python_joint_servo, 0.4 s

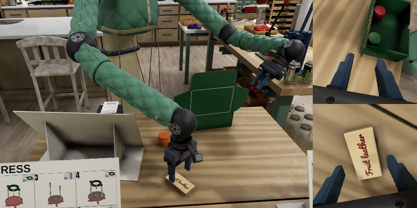R joints 61 32 -74 50 71 -75 12, 974 -387 841, 0 0 -100, 9 -100 0, 68. L joints 48 23 -38 67 86 -98 -86, 891 139 994, -29 -62 -73, -91 42 1, 36. Torso joints 874. Base. Camera 1409 -794 1449, -71 51 -49, 59 81 -2
right.servo_j([1.069, 0.555, -1.288, 0.881, 1.231, -1.300, 0.218])
right.gripper.move(0.068)
left.servo_j([0.844, 0.404, -0.672, 1.171, 1.501, -1.712, -1.499])
left.gripper.move(0.036)
torso.move(0.874)
base.move(0.000, 0.000, 0.000)

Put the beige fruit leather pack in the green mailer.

right.servo_j([1.069, 0.556, -1.288, 0.884, 1.231, -1.300, 0.220])
left.servo_j([0.859, 0.393, -0.678, 1.146, 1.500, -1.724, -1.539])
base.move(0.000, 0.000, -0.001)
